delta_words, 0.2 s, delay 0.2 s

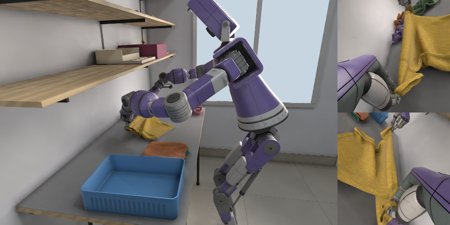R -152 448 1534, -33 94 7, -50 -12 -85, 0, tips 15 39 123, 16 55 124, 7 45 63, -10 43 56. L -245 446 1106, -20 98 5, 30 11 -95, 0, tips 15 -39 123, 16 -55 124, 7 -45 63, -10 -43 56. Base. Camera 569, -1 32 95, 100 3 0

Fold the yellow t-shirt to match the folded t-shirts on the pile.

R right 0t501513495i502488495m500500500r500499500 L right 0t501487495i502514494m500501501r500501501 B500500500
